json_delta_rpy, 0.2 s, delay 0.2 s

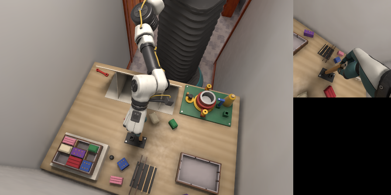R 335 -807 235, 0 0 -100, 45 -89 0, 1, tips 15 35 124, 17 58 125, 7 45 63, -10 41 57, -22 41 52. Base. Camera 500 -924 953, -32 31 -90, 70 71 -1

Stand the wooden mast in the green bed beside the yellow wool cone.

{"arm": {"position": {"x": 29.5, "y": 32.4, "z": 8.1}, "rotation": {"roll": 0.7, "pitch": 0.1, "yaw": 7.1}, "grip": 0.00}}
